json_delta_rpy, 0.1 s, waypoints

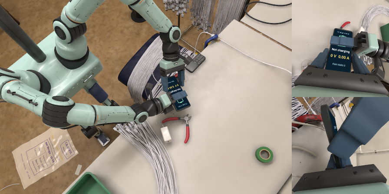R 452 314 73, 26 90 -34, 28 27 92, 13. L 403 311 102, 45 -43 -78, -28 -90 34, 73. Camera 690 -8 986, -35 21 -91, 71 69 -12

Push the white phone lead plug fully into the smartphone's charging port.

{"right": {"position": {"x": -0.6, "y": 0.8, "z": 0.0}, "rotation": {"roll": 0.1, "pitch": -0.8, "yaw": 0.3}, "grip": 0.00}, "left": {"position": {"x": -0.3, "y": 0.0, "z": 0.9}, "rotation": {"roll": -0.1, "pitch": 0.0, "yaw": 0.0}, "grip": 0.67}}
